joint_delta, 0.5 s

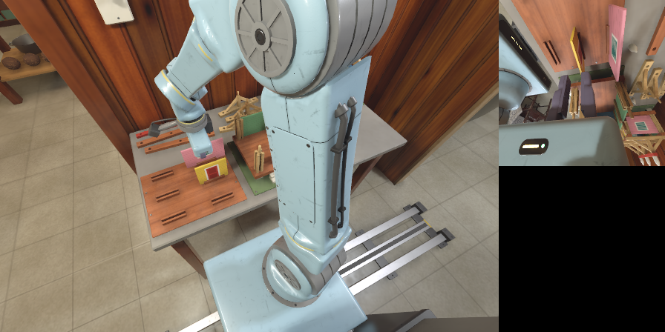R joints -16 10 2 123 -15 55 95, 413 113 153, 0 0 -100, 100 -2 0, 18. Torso joints 422. Base. Camera 5 154 611, 53 -24 -81, -42 -91 0

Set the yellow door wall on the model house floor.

R494540501536524411529500 B500500500
